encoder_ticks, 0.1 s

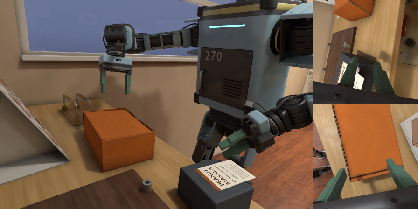R joints 82 32 -75 89 83 -76 -33, 517 -102 176, 13 33 -93, 99 -6 12, 80. L joints 71 81 -112 136 -22 -35 17, 354 274 87, 76 -35 -54, -57 1 -82, 30. Torso joints 522. Base. Camera 778 557 346, -53 -79 -29, -84 54 7
2986,2415,1191,3065,2993,1178,1668,80,2858,2975,769,3592,1801,1649,2236,30,522,0,0,2048

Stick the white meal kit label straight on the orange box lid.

2985,2415,1191,3065,2993,1178,1668,80,2786,3032,782,3566,1559,1661,2392,30,522,0,0,2048
